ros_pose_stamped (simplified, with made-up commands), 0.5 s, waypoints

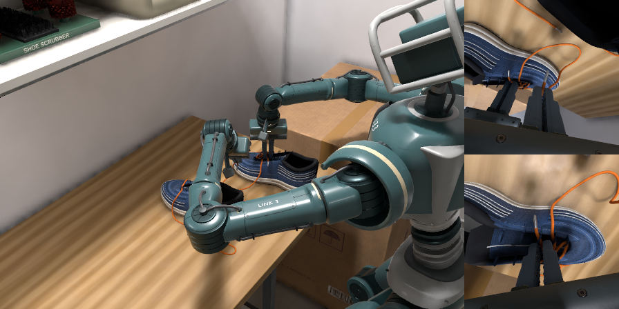R 489 4 99, 6 -7 -100, 71 71 -1, 6. L 485 142 154, 24 -55 -80, 85 51 -9, 3. Base. Camera -278 889 919, 59 -56 -57, -70 -71 -3
right_pose: {position: {x: 0.4888, y: 0.0040, z: 0.0990}, orientation: {x: 0.383, y: 0.923, z: -0.022, w: 0.041}}
right_gripper: {position: 0.0065}
left_pose: {position: {x: 0.4852, y: 0.1421, z: 0.1544}, orientation: {x: 0.454, y: 0.833, z: -0.193, w: 0.251}}
left_gripper: {position: 0.0026}
base: {forward: 0.0000, left: 0.0000, turn_left: 0.000}

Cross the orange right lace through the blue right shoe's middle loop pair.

right_pose: {position: {x: 0.4934, y: 0.0029, z: 0.1141}, orientation: {x: 0.340, y: 0.931, z: -0.049, w: 0.119}}
right_gripper: {position: 0.0082}
left_pose: {position: {x: 0.4852, y: 0.1422, z: 0.1544}, orientation: {x: 0.454, y: 0.833, z: -0.194, w: 0.251}}
left_gripper: {position: 0.0000}
base: {forward: 0.0000, left: 0.0001, turn_left: 0.000}
